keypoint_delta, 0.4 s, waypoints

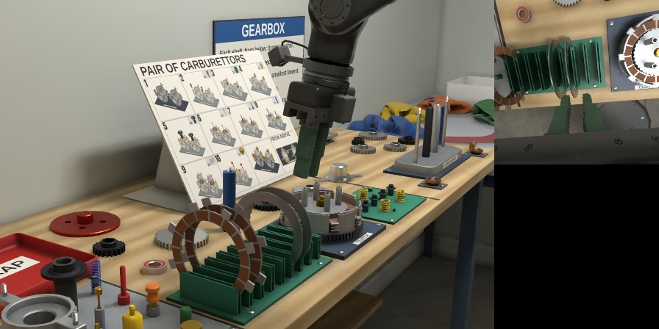R 87 242 898, -17 99 -1, 58 11 81, 16. Base. Camera 394, 0 26 97, 100 -1 0

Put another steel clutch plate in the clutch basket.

R490511474482497541479489543
